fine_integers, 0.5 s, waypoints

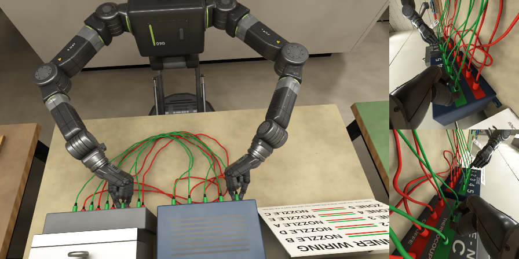R 717 -169 113, 83 -4 -55, 4 100 0, 0, tips 12 37 124, 17 58 126, 6 45 63, -10 43 56, -22 42 51. L 715 193 117, 85 -4 -53, 5 100 0, 0, tips 16 -37 124, 17 -58 127, 7 -45 63, -10 -43 56, -22 -42 51. Base. Camera 882 63 887, -47 1 -88, 6 100 -2
71661,-16870,11343,418,21560,-269,0,1214,3736,12358,1671,5823,12640,638,4467,6274,-1006,4297,5556,-2174,4166,5094,71520,19307,11687,537,21313,-280,0,1637,-3681,12437,1693,-5806,12651,681,-4498,6273,-994,-4292,5594,-2187,-4208,5090,0,0,0

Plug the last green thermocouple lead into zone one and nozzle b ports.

72225,-16926,11442,458,21517,-258,0,1643,5598,11671,1889,3983,11947,635,4471,6269,-1057,4257,5577,-2095,4088,5172,72410,19457,11533,489,21299,-260,0,1841,-6675,11036,2164,-2606,11047,678,-4497,6258,-1003,-4301,5560,-2152,-4176,5107,23,8,-2
